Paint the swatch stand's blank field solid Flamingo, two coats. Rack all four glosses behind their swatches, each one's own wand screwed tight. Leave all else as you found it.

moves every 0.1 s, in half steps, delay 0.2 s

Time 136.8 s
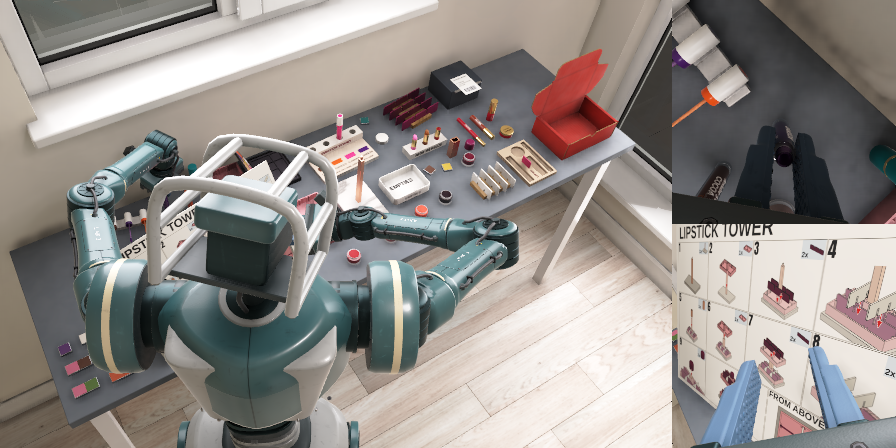C552 R469795467405530508508500600037e582749429 L393824518483598510552500585015e385744444

L511448491501466493500
L517448486504450490500
L520448483505438489500
L518448479504432487500
L520448480501430487500
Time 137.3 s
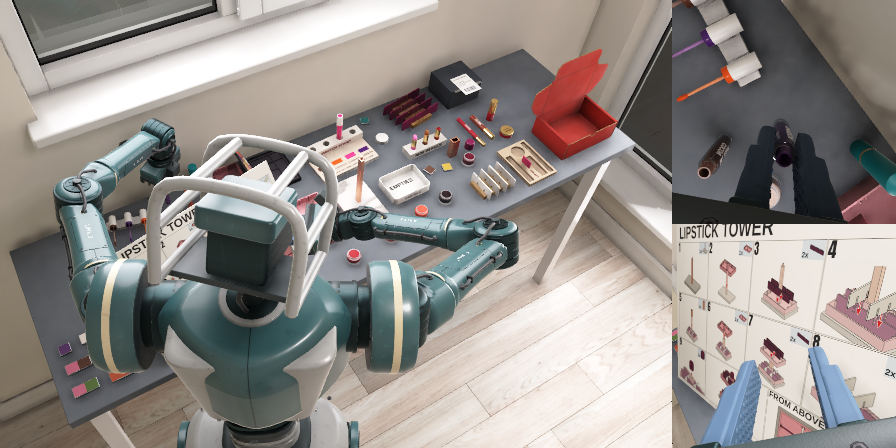C552 R469795467405530508508500600037e582749429 L396812516486599509527495596015e378738442

L522450480500430489500
L521450481501430490500
R496492501 L520450480501430490500
R487478507501498501500 L520448480498430490500
R478460514500496503500 L520450480497432492500
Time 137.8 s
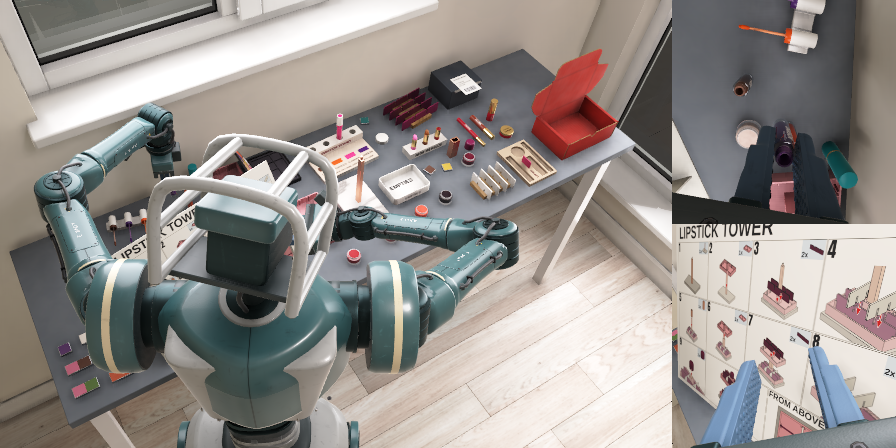C552 R469795467405530508508500600037e582749429 L401798511493600504462493592015e374732440

R469442523501494504500 L521448481497430492500
R458424529501492504500 L520450480496430493500
R448412536501492504500 L520448480496430493500
R440410542501492504500 L522450480494430494500
R436414546503490503500 L521448481493430493500e496474496
